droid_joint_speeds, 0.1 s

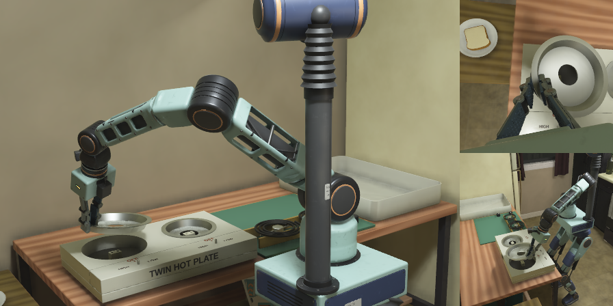R joints -84 47 -59 89 27 45 10, 526 373 164, 45 -6 -89, 24 -95 18, 13. Torso joints 349. Base. Camera -1010 1008 741, 79 -56 -24, -58 -81 -3

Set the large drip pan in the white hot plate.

[0.12, 0.10, 0.24, 0.11, 0.16, -0.29, -0.03, 1.00, 0.000, 0.000, 0.000, 0.00]
